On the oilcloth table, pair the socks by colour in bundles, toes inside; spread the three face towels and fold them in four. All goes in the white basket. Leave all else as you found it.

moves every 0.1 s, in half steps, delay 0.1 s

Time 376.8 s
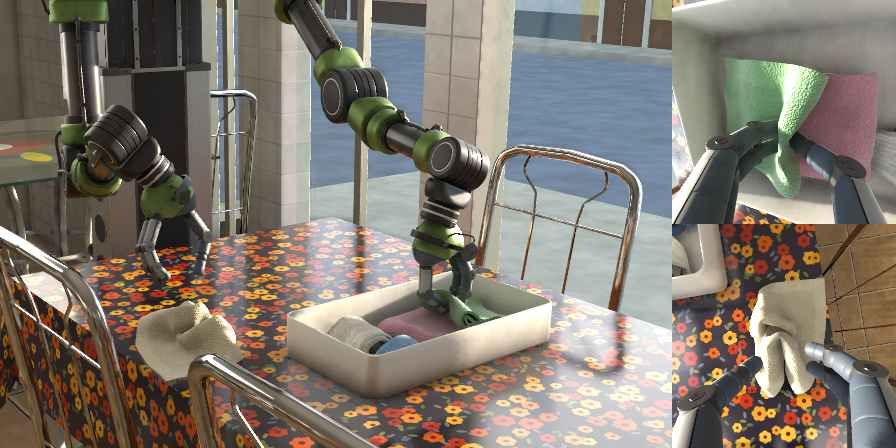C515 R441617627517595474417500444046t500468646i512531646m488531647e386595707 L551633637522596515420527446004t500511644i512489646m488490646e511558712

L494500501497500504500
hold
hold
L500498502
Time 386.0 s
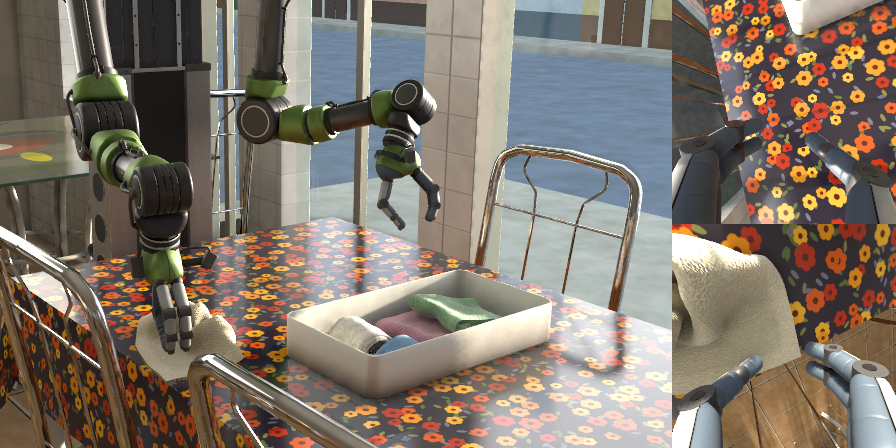C515 R442636597515595471539468414046t500468646i512531646m488531647e403570675 L543620724531590468407523472046t500532645i512469647m488469647e465581782

R500506502505496503500
R500508502505496503500
R500508502505496503500
R500508502505494503500
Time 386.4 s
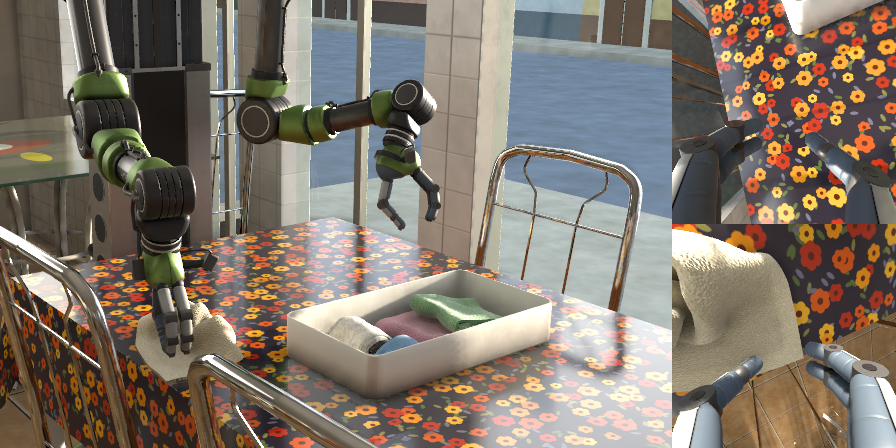C515 R442637597514596475541471414046t500468646i512531646m488531647e404568673 L543620724531590468407523472046t500532645i512469647m488469647e465581782

R498508502505494503500
R500510502507496506500
R500510500509496508500
R500510500516496512500
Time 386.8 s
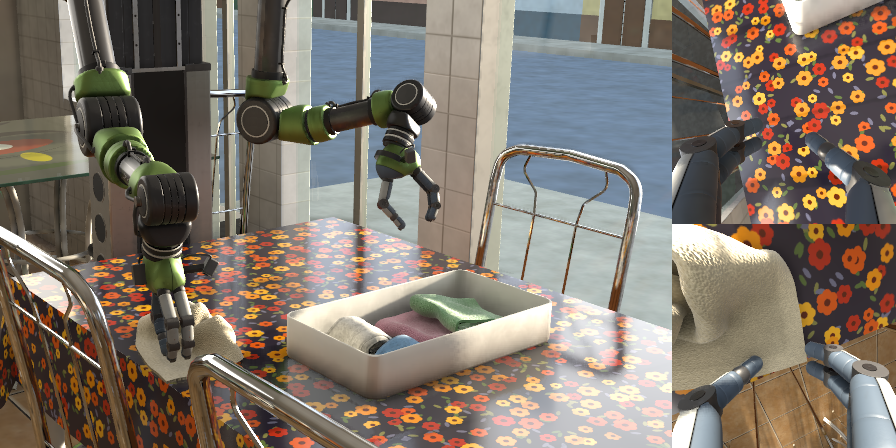C515 R442639597512597480545476414046t500468646i512531646m488531647e406566669 L543620724531590468407523472046t500532645i512469647m488469647e465581782

R500510498522494513500
R500510498522496513500
R500510498520496512500
R500508502514496509500
